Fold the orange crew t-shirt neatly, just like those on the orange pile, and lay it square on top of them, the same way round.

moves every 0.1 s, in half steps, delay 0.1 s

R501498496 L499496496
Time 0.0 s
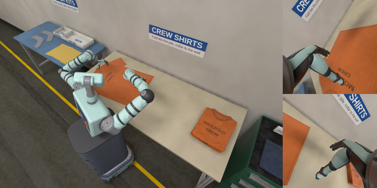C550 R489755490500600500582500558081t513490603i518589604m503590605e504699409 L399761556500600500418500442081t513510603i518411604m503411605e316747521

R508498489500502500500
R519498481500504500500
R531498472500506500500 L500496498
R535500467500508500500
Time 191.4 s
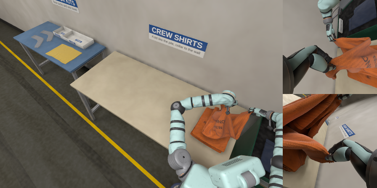C550 R696759413501592540432471568002t512540604i516555605m502553606e682734316 L640730410494595530402500479000t511471605i518460605m503458606e552713395

R498484488502502500500 L496490497
R499472482502506500500 L496482499500498500500
R499466480500508502500 L496478499500496498500
R497462479500508502500 L494476499
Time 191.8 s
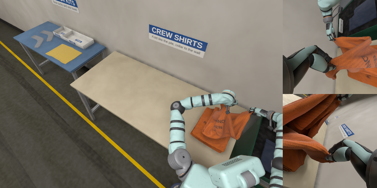C550 R696756411502591540434471569002t512540604i516555605m502553606e685737313 L640728410494595529402500479000t511471605i518460605m503458606e552713395

R498458475500508500500 L490474500501498496500
R498454475502510500500 L490472502499496496500
R500452474502512502500 L489472504499496496500
R502448472500512502500 L489470506501494494500
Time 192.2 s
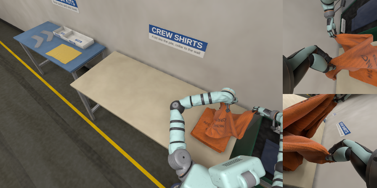C550 R696748407504591540439470573002t512540604i516555605m502553606e689740309 L638723411496596529403503476000t511471605i518460605m503458606e550710395

R503446470500514502500 L487468506501494494500
R503444470501514504500 L483466505499494494500
R503442468501516504500 L481464507499492492500
R503440464501518504500 L480464509499492492500
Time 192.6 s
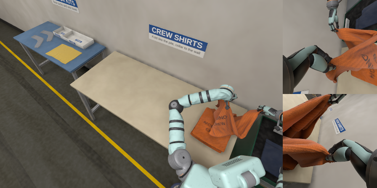C550 R696736401507591540448469579002t511540604i516555605m502553606e694740305 L636717413499596528404507472000t511471605i518460605m503458606e548708395

R504440462501520504500 L480464509499492492500
R506442462501520504500 L478464511499492492500i497520488
R506440460503520505500 L474462512500490490500
R506440460503522507500 L472462514500488490500m502513492
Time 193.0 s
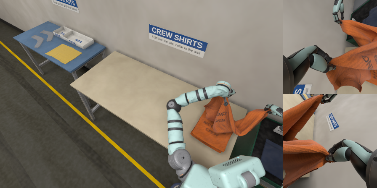C550 R698724394510591540461467586002t511539604i516554605m502553606e699736300 L631710416503596527407513466000t511471605i518460605m503458606e544706394

R509440457503526509500 L469460518500488488500
R511440455503528509500 L467460519498486486500
R511442455505528509500 L463462519498486486500
R511442455507528509500 L462464521500486486500
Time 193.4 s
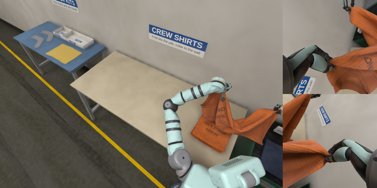C550 R700711385513591540481463591002t510539604i516554605m502553606e703731295 L625702420510596527412521457000t511471605i518460605m503458607e538704393

R513446455507528509500 L462466521500484486500
R513450455505528509500 L462466521500484486500
R512454459505526507500 L462468521500484488500
R512458461507526505500 L463470519502486488500
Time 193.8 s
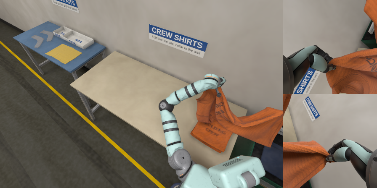C550 R703700375516590541504458591002t509539604i516553604m502553606e707725289 L617695426517594528421530447000t511471605i518460605m503458607e531703392

R509462465507526505500 L465472519504486488500
R507466467505524505500 L467474519504486488500
R509468467506522503500 L467478517504486488500
R509470469506522501500m502486494 L467480515504488488500
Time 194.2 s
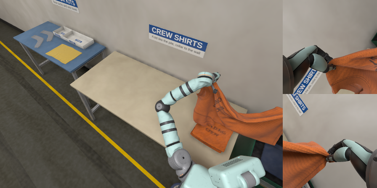C550 R705692368520588542523454586002t509539604i516553604m502553606e709719284 L609689431523592532430538440000t511471605i518460605m503458607e526702390

R508474473506522503500 L469480516503488490500
R506476475508520503500e501490494 L472480514503488490500
R506478475508518501500e501492496 L474482514505490491500
R506480477506516501500 L476486512505490491500
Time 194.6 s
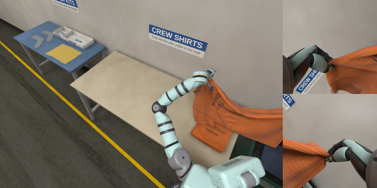C550 R707686362526586543537450578002t509539604i516552604m503554606e710715281 L603685435527589536439545434000t511471605i518460605m503458607e521703389

R507484481504514503500 L476488511503490492500
R505484483504514503500 L478486509503492494500
R502486484504512501500 L483488507505492495500
R502490486504510501500 L485490506503494494500
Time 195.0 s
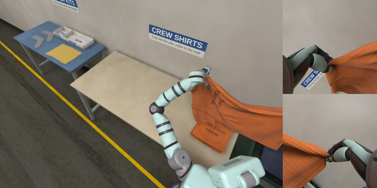C550 R709683358530585543547448571001t508539604i517552604m503554606e710713280 L598683439530587541447550432000t511471605i518460605m503458607e517703388

R502494490 L491494503
hold
hold
hold
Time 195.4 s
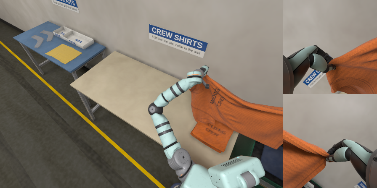C550 R709682357531585543550447568001t508539604i517552604m503554606e710712279 L596682440531585542450552431000t511471605i518460605m503458607e516703387

hold
hold
L499494494
hold
hold
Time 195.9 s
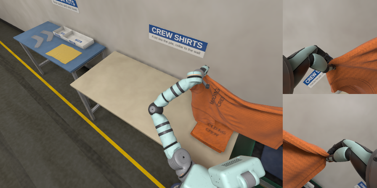C550 R709682357531585543550447568001t508539604i517552604m503554606e710712279 L596682440531585542450552431000t511471605i518460605m503458607e516703387

hold
hold
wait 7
B500503500
B500508500
